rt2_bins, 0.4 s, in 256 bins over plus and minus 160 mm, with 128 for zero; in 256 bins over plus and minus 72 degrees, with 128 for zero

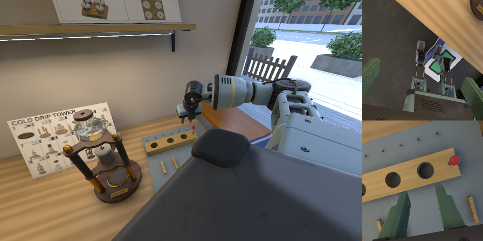R 420 -498 212, 29 -18 -94, -52 -85 0, 35. L 329 159 468, 0 0 -100, 0 -100 0, 110. Base. Head -50 38. Camera 95 -66 635, 51 -60 -62, -77 -64 0

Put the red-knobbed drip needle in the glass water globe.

0 113 85 86 128 128 123 174 128 128 128 128 128 128 0 128 128 128 128 128
